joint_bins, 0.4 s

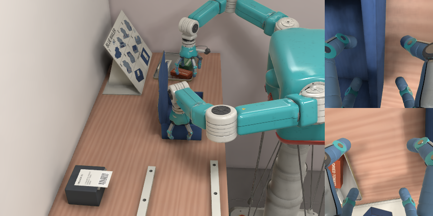R joints 91 67 -84 104 101 -81 25, 463 -266 1014, 1 0 -100, 87 49 1, 98, tips 0 -55 123, 55 0 123, 0 56 123, -55 0 123. L joints 84 40 -82 90 95 -72 19, 482 92 933, 0 -16 -99, -68 72 -12, 79, tips 0 46 123, 46 0 123, 0 -46 123, -46 0 123. Torso joints 461. Base. Camera 411 1330 1928, 9 -81 -58, -100 -8 -4

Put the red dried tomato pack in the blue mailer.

112 151 126 97 127 129 97 198 128 128 128 128 128 128 128 128 128 128 128 128 163 125 128 122 147 91 133 161 128 129 129 128 128 128 128 128 128 128 128 128 128 128 128 128
